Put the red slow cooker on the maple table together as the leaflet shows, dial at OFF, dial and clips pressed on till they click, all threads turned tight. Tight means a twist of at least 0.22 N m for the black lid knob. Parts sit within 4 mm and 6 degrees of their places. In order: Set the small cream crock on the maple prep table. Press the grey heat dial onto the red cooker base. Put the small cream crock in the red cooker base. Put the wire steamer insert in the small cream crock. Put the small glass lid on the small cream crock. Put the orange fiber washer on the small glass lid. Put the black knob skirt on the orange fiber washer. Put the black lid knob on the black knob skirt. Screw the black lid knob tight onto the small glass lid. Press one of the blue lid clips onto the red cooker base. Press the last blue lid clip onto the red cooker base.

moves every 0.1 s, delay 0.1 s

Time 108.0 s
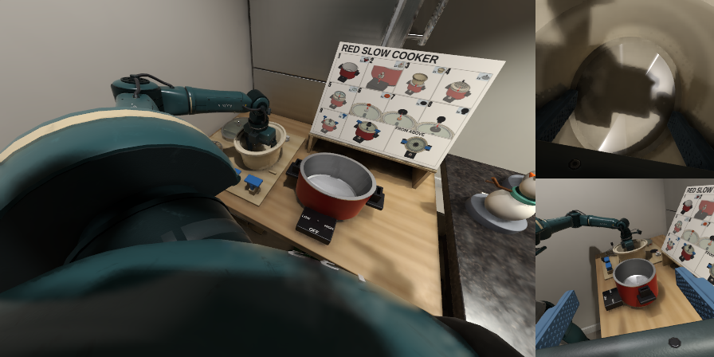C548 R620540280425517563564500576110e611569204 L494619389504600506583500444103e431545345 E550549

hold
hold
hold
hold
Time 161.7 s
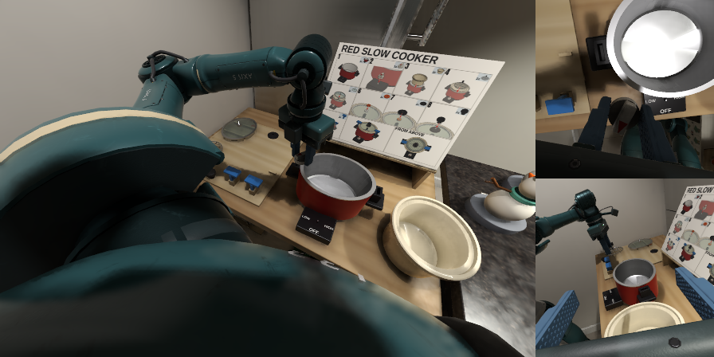C548 R620541280425518563564500576110e611569204 L524577329510599510571500430032e454538354 E550549

L513529460499482500500e542510504
L509538465500482500500e536514502
L506543468500482500500
L504545470499483500500
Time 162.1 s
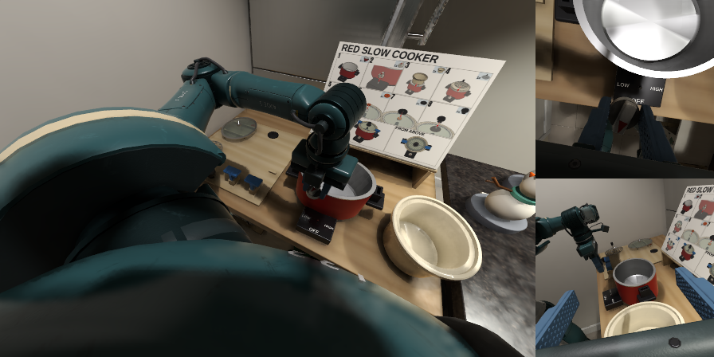C548 R620540280425518563564500577110e611569204 L530590312506599512588500452032e472544355 E550549

L503541476499485500500
L503532481500487500500
L502518489
L500506496500498499500
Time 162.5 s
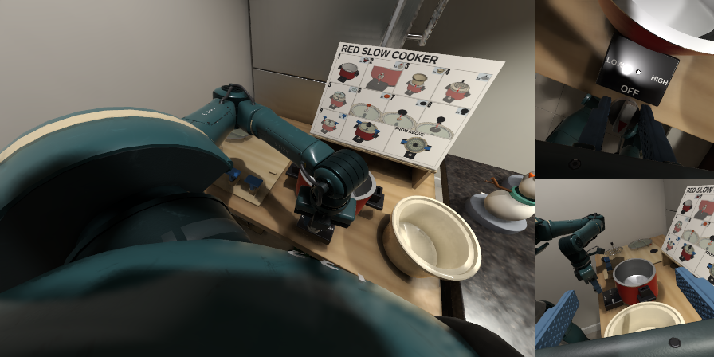C548 R620541280425518563564500576110e611569204 L531607302503599513596500471032e480554352 E550549

hold
hold
hold
hold
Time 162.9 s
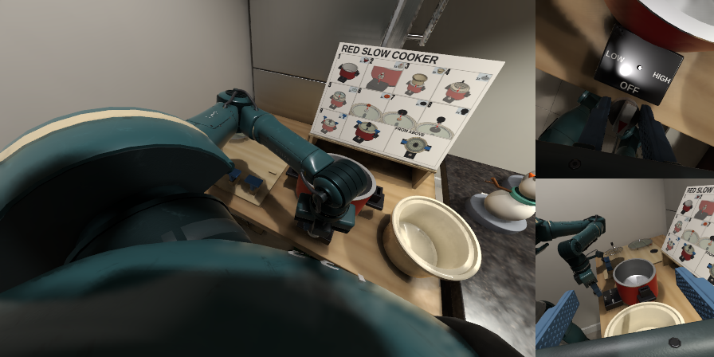C548 R620541280425518563564500576110e611569204 L531607302504599513596500472032e480554352 E550549

hold
hold
hold
hold
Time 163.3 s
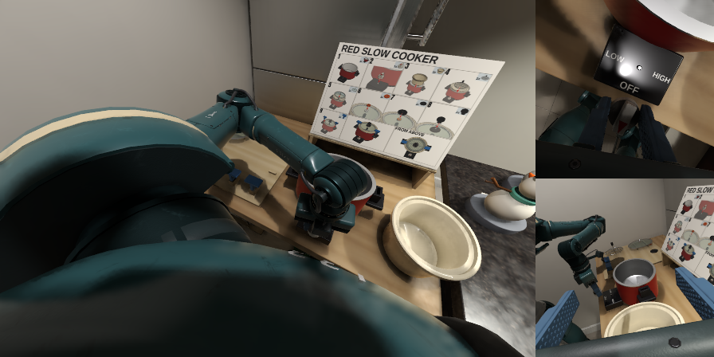C548 R620541280425517563564500576110e611569204 L531607302504599513596500472032e480554352 E550549

hold
hold
hold
hold
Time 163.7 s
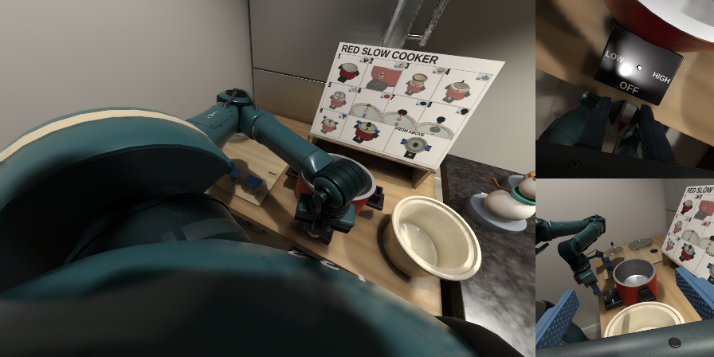C548 R620541280425517563564500576110e611569204 L531607302504599513596500472032e480554352 E550549

hold
hold
hold
hold
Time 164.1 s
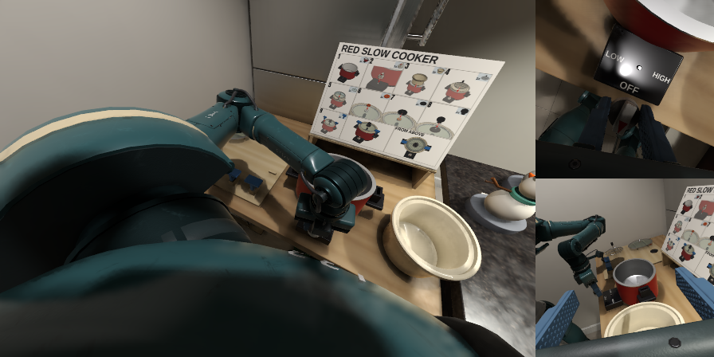C548 R620541280425517563564500576110e611569204 L531607302504599513596500472032e480554352 E550549

hold
hold
L504502508500498500500
L509505516500496500500
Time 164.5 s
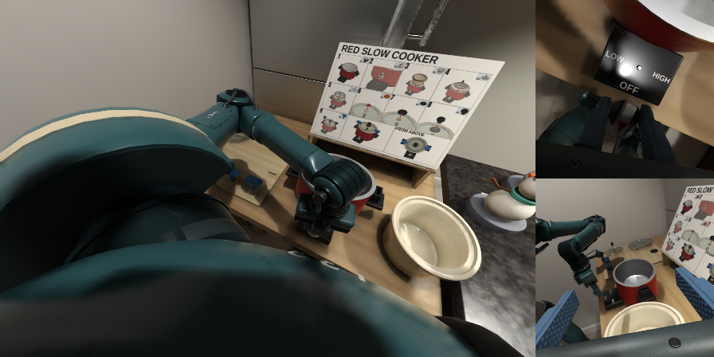C548 R620541280425517563564500576110e611569204 L531607302504599513596500472032e479554352 E550549

L511507520500495500500
L510508520500496500500
L508509517500497500500
L507509513
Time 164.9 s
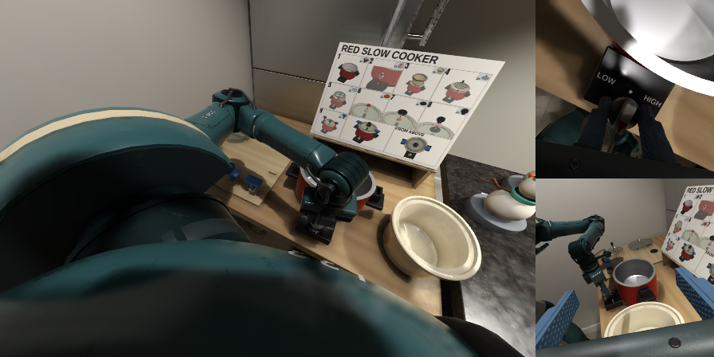C548 R620541280425517563564500576110e611569204 L536610311503599513598500478032e476554353 E550549

L504506507
hold
hold
hold
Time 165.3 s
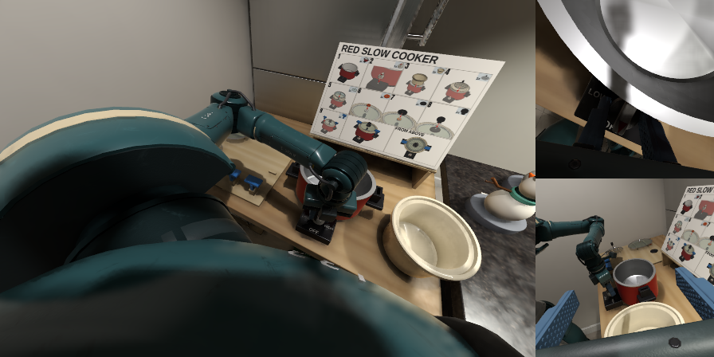C548 R620541280425517563564500576110e611569204 L537612313503599513598500479032e476555352 E550549

hold
hold
hold
hold
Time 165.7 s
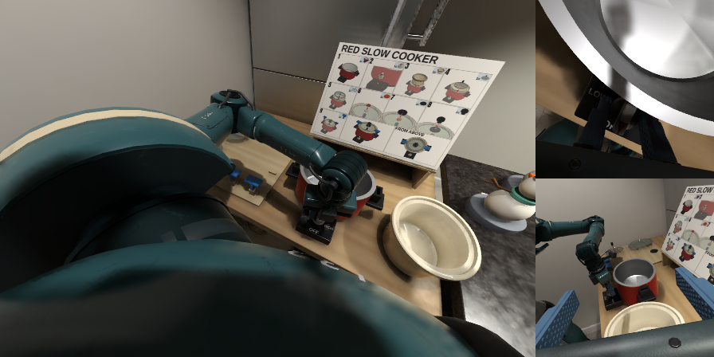C548 R620541280425517563564500576110e611569204 L537612313503599513598500479032e476555353 E550549

hold
hold
hold
hold
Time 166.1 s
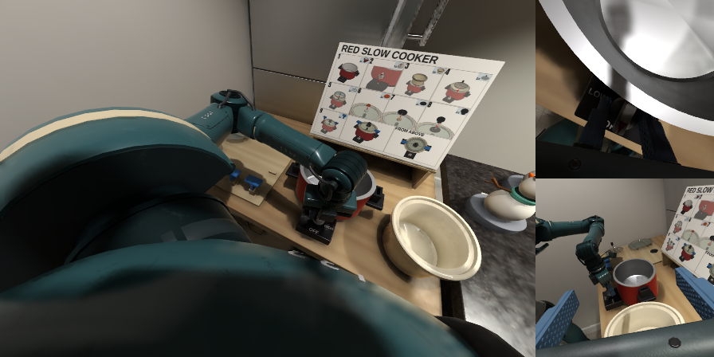C548 R620541280425517563564500576110e611569204 L537612313503599513598500479032e476555353 E550549

hold
hold
hold
hold
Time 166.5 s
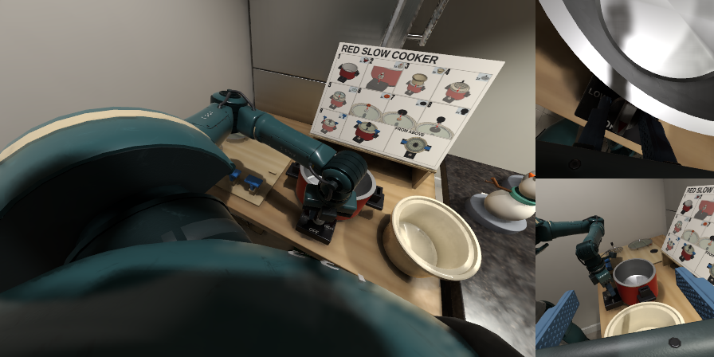C548 R620541280425517563564500576110e611569204 L537612313503599513598500479032e476555353 E550549

hold
hold
hold
hold
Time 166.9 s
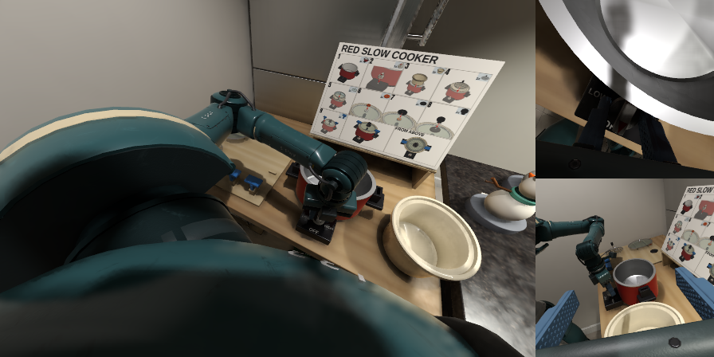C548 R620541280425517563564500576110e611569204 L537612313503599513598500479032e476555353 E550549

hold
hold
L500502500
L500505500
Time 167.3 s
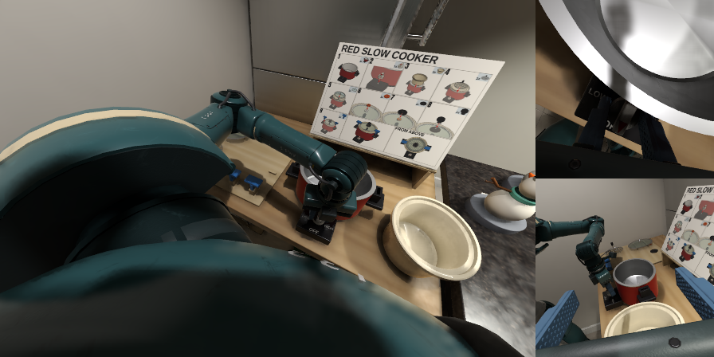C548 R620541280425517563564500576110e611569204 L537612313503599513598500479032e476555352 E550549

L500507500
L500507500e500501500
L499507500
L500505501
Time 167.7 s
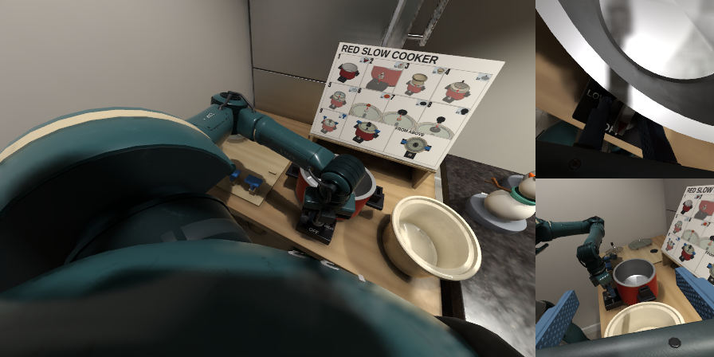C548 R620541280425517563564500576110e611569204 L537615313503599513598500479032e476556352 E550549

hold
hold
hold
hold
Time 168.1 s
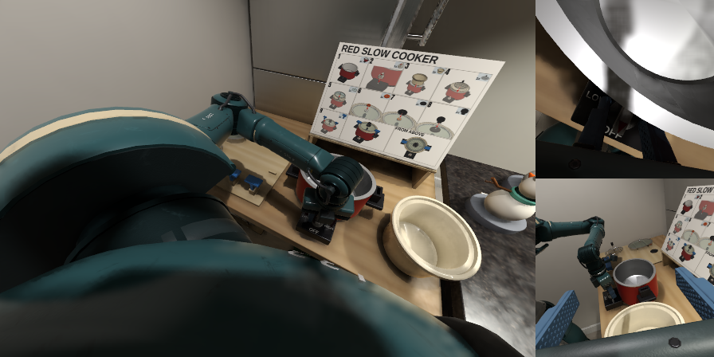C548 R620541280425517563564500576110e611569204 L537616314503599513598500479032e476556352 E550549

hold
hold
hold
hold
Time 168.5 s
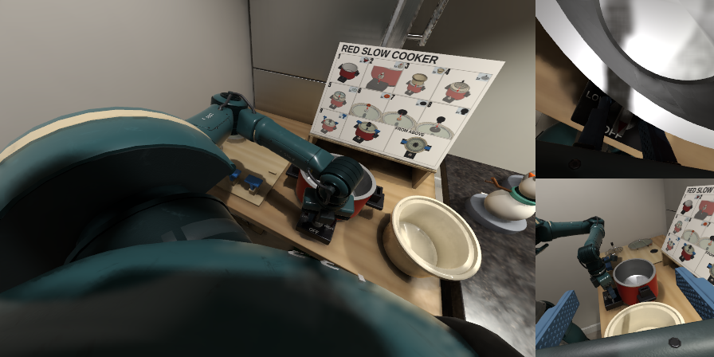C548 R620541280425517563564500576110e611569204 L537616314503599513598500479032e476556352 E550549

hold
hold
hold
hold
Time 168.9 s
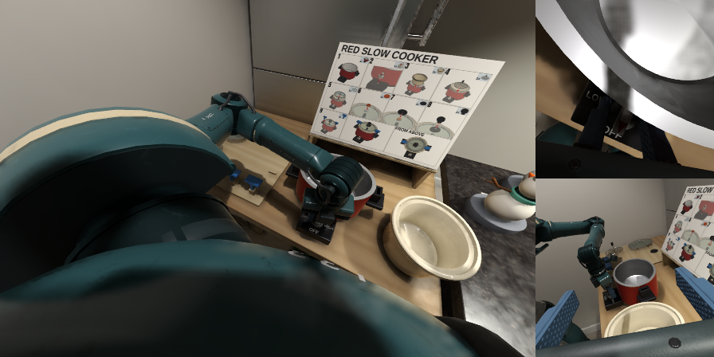C548 R620541280425517563564500576110e611569204 L537616314503599513598500479032e476556352 E550549

hold
hold
hold
hold
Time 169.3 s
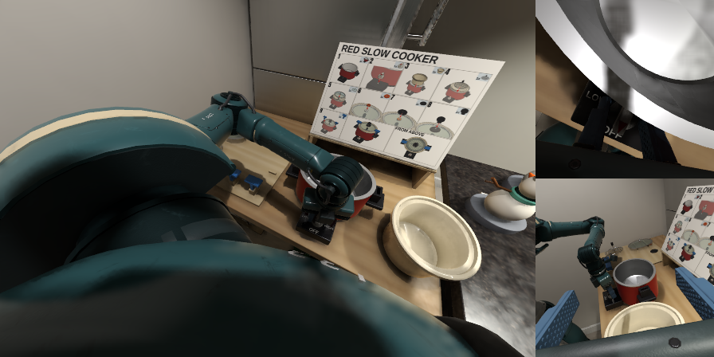C548 R620541280425517563564500576110e611569204 L537616314503599513598500479032e476556352 E550549

hold
L500504501
L500507501
L500510501
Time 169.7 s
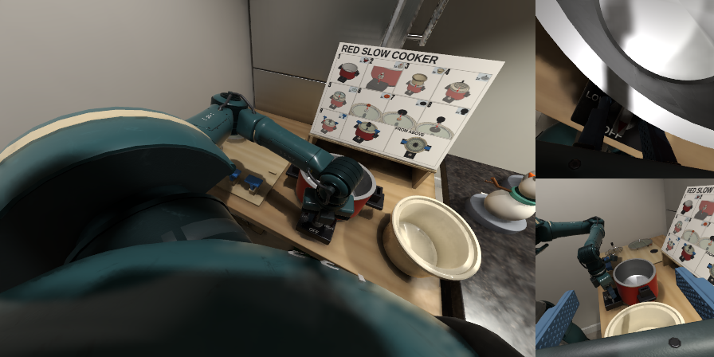C549 R617542281425517563564500577110e609571205 L534617314503599513598499479032e473558353 E550549

L500513500
hold
L500511501
L500507501
L500503501
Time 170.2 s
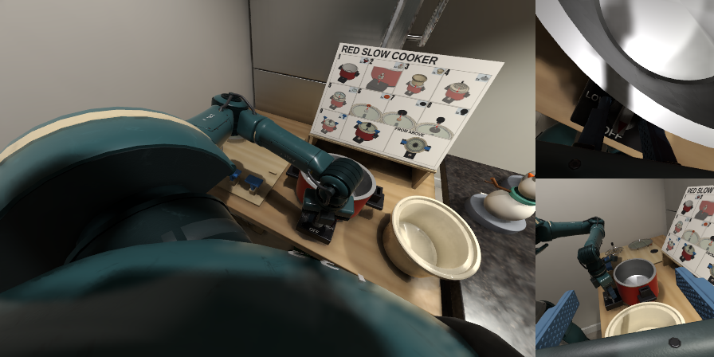C549 R617542281425517563564500577110e609571205 L534618314503599514598500479032e473558353 E550549

L500502501
hold
hold
hold
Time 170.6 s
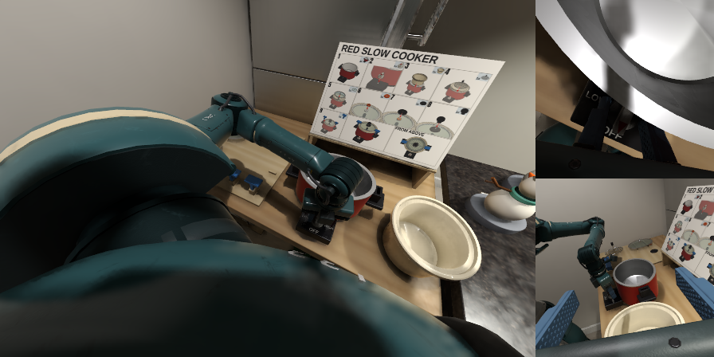C549 R617542281425517563564500577110e609571205 L534618314503599513598500479032e473558353 E550549

hold
hold
hold
hold
hold
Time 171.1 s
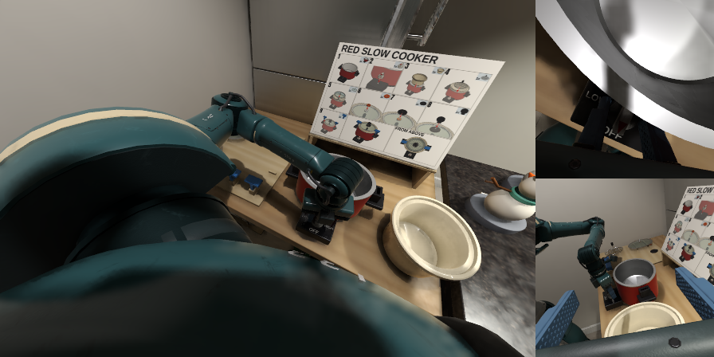C549 R617542281425517563564500577110e609571205 L534618314503599513598500479032e473558353 E550549

hold
hold
hold
hold
hold
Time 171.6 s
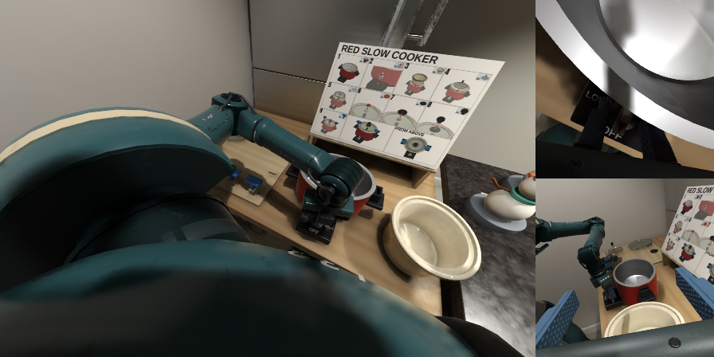C549 R617542281425517563564500577110e609571205 L534618314503599513598500479032e473558353 E550549

hold
hold
hold
hold
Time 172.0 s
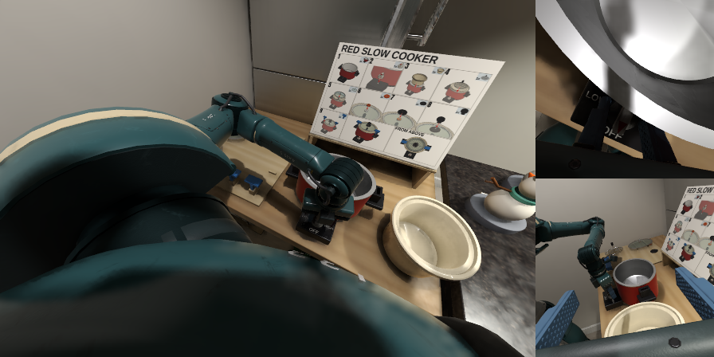C549 R617542281425517563564500577110e609571205 L534618314503599513598500479032e473558353 E550549

hold
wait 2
L500499501
L500497501
hold
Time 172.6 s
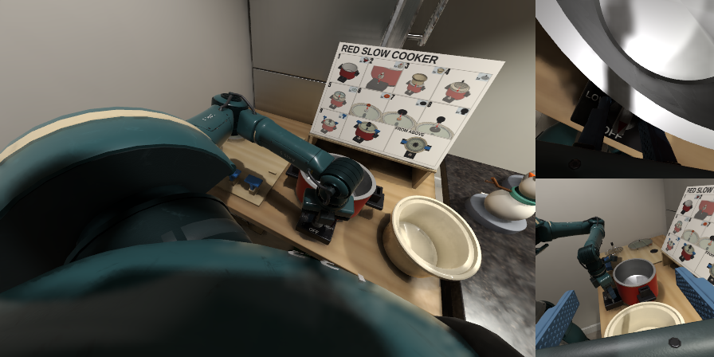C548 R620541280425517563564500576110e611569204 L537616313503599513598500479032e476556352 E550549

hold
hold
hold
hold
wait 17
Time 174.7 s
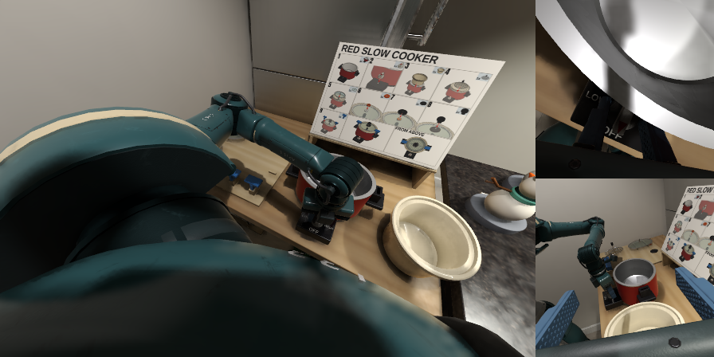C548 R620541280425517563564500576110e611569204 L537616313503599513598500479032e476556352 E550549

hold
hold
hold
hold
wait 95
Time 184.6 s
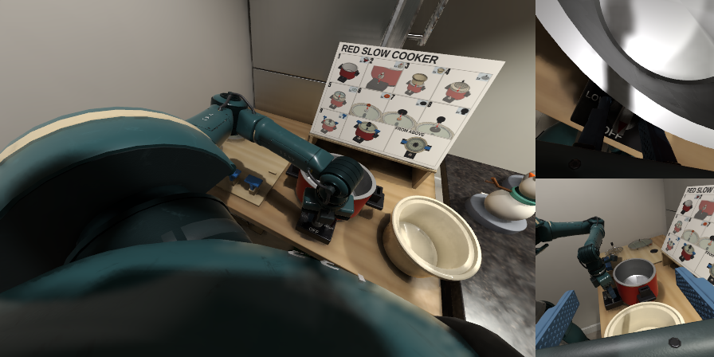C548 R620541280425517563564500576110e611569204 L537616313503599513598500479032e476556352 E550549

hold
hold
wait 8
L501498500500500500510
hold
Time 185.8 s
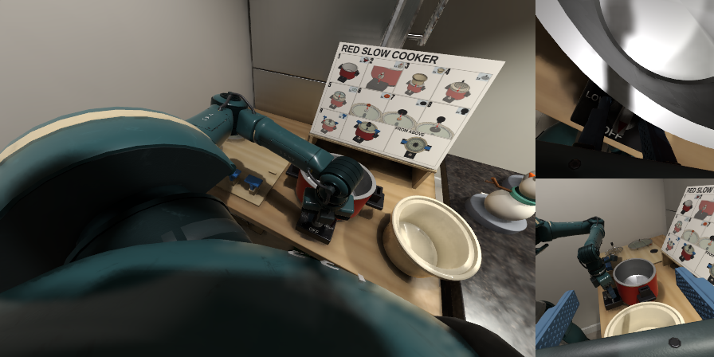C548 R620541280425517563564500576110e611569204 L537616313503599513598500479033e476556352 E550549

hold
hold
L499497500
L499485500
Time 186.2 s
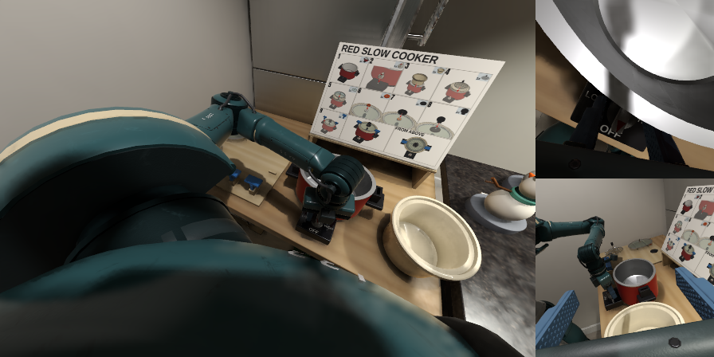C548 R620541280425517563564500576110e611569204 L537615314503599513598500479042e476556352 E550549

L501470500500500500540
L504458500500501500540e506478504
L508454498500503500540
L517456495499505501533
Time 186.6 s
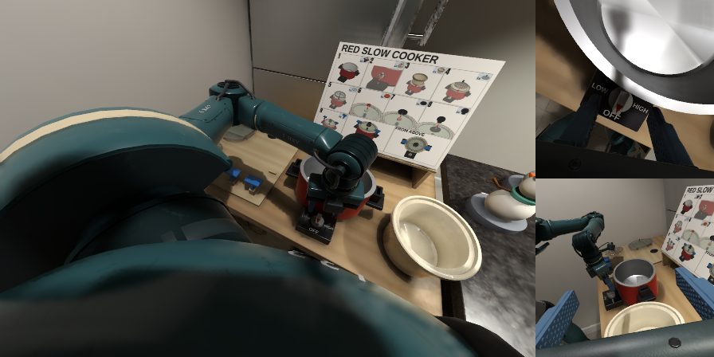C548 R620540280425517563564500576110e611569204 L539598313504599513597499477063e478548354 E550549

L528462492499507501500
L540475490499507501500
L548487488498506501500
L551495487498506500500
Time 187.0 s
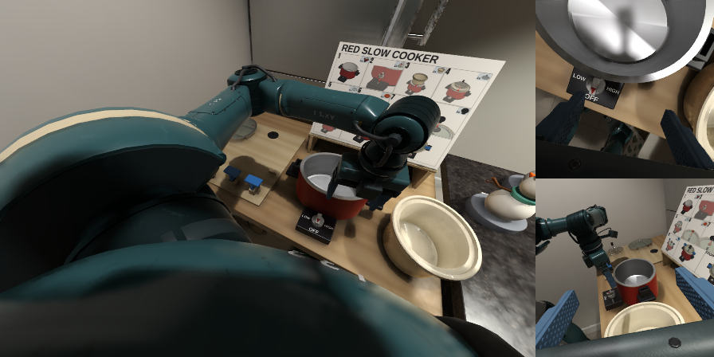C548 R620540280425518563564500576110e611569204 L555586309503599510594501467087e495542350 E550549

L551499487499506500500
L551501486499506500500
L552501486499506500500
L553501487499506499500
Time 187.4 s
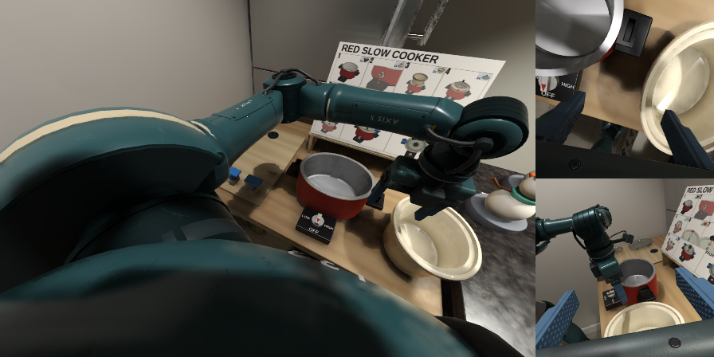C548 R620540280425518563564500576110e611569204 L577586303502600507591501459087e514541340 E550549

L552501487499506499500
L546501489500506500500
L538501491500505499500
L522501495
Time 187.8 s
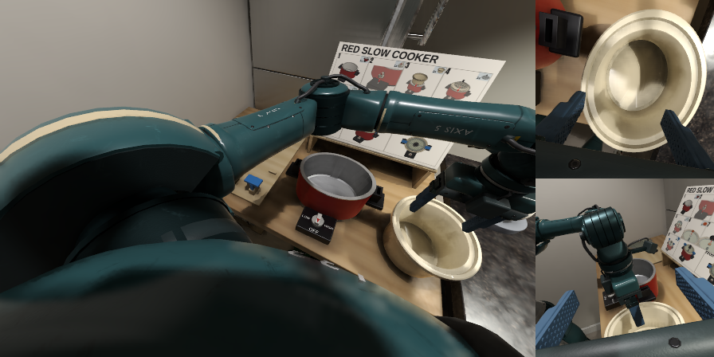C548 R620540280425518563564500576110e611569204 L597586298502600506587501451087e528540327 E550549

L508501499
hold
hold
L500500501500500500500
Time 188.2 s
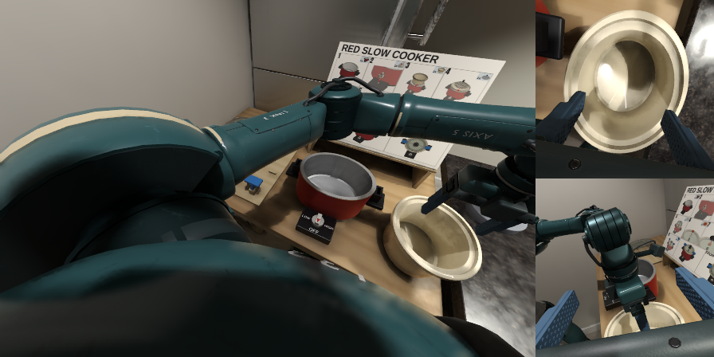C548 R620540280425518563564500576110e611569204 L599586297504600506587500450087e529540326 E550549

hold
L500500500
hold
hold
